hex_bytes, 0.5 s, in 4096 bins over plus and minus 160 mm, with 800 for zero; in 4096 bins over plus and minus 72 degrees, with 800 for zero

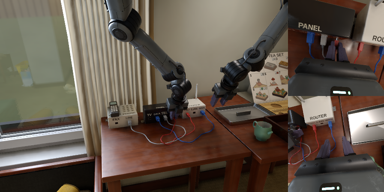R 332 416 879, -10 87 49, 98 0 20, 40. L 131 502 921, -9 90 43, 98 0 19, 12. Base. Camera 545, -2 39 92, 100 4 0

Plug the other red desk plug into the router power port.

8008008008008008009338877FC832800800800FFF800800800
